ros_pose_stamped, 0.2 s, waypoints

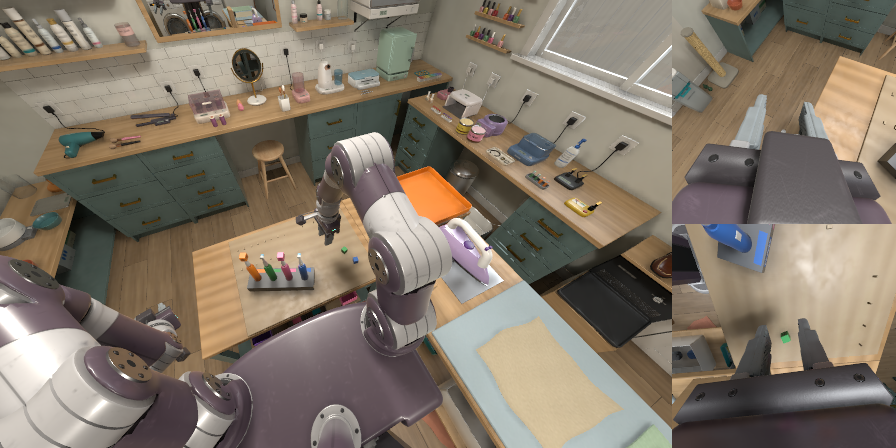R 424 -180 175, 2 8 -100, 100 8 3, 36. L 366 365 216, 71 42 -57, 36 -91 -22, 44. Base. Camera 9 -30 866, 53 -25 -81, -42 -91 0
right_pose: {position: {x: 0.4235, y: -0.1803, z: 0.1749}, orientation: {x: -0.676, y: -0.736, z: -0.037, w: 0.022}}
right_gripper: {position: 0.0360}
left_pose: {position: {x: 0.3659, y: 0.3653, z: 0.2163}, orientation: {x: -0.879, y: -0.117, z: -0.427, w: 0.180}}
left_gripper: {position: 0.0439}
base: {forward: 0.0000, left: 0.0000, turn_left: 0.000}

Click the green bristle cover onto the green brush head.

right_pose: {position: {x: 0.4226, y: -0.2578, z: 0.1001}, orientation: {x: -0.603, y: -0.798, z: -0.012, w: 0.001}}
left_pose: {position: {x: 0.3656, y: 0.3651, z: 0.2164}, orientation: {x: -0.878, y: -0.117, z: -0.427, w: 0.180}}
base: {forward: -0.0002, left: 0.0002, turn_left: 0.000}
